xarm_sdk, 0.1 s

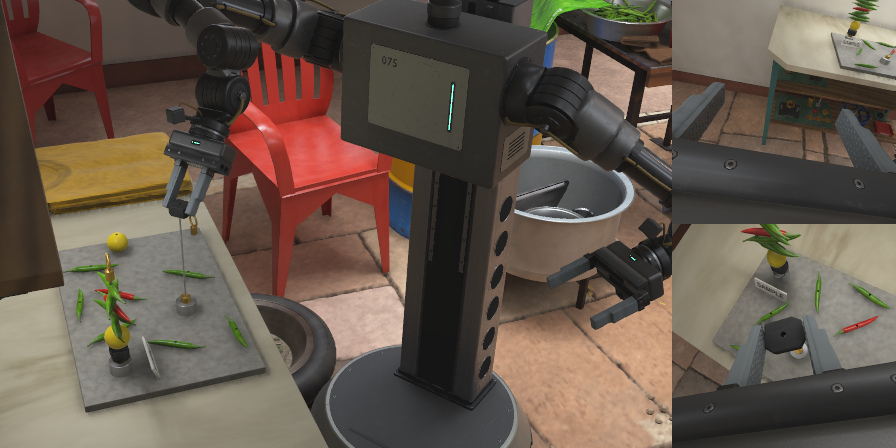R 599 -180 234, 66 8 -74, 12 -99 0, 37. L 396 459 197, 80 -52 -30, -55 -83 -5, 110. Camera 1588 829 1040, -70 -49 -52, -58 81 2
right.set_servo_cartesian([599.1, -179.7, 234.5, -179.9, -41.9, 7.0])
right.set_gripper_position(287)
left.set_servo_cartesian([396.5, 458.8, 196.9, -171.3, -72.5, -41.8])
left.set_gripper_position(850)

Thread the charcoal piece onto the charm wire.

right.set_servo_cartesian([601.1, -179.7, 230.7, -179.9, -42.0, 7.0])
right.set_gripper_position(241)
left.set_servo_cartesian([396.5, 458.6, 196.9, -171.3, -72.5, -41.8])
